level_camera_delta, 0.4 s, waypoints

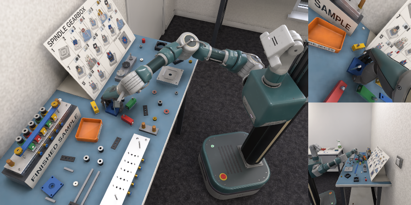R -181 897 666, 1 100 -1, -92 1 40, 54, tips 16 12 124, 21 81 125, 4 81 125, -13 80 122, -28 79 109. Base. Camera 915, 0 79 61, 100 0 0

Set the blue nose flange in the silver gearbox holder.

R501495501500500500484t500523496i500488499m500492499r500497499l500496500 B500500500
